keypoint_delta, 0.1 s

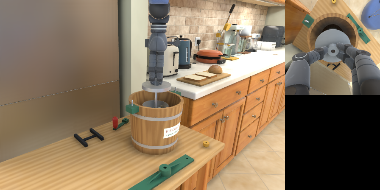R 62 217 812, 1 100 -1, -16 -1 -99, 22, tips 0 -24 176, 15 20 177, -15 22 178. Base. Camera 513, 1 34 94, 100 -2 0

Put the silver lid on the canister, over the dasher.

R500505499498501486502501515t500515495i500489496m500487496 B500500500
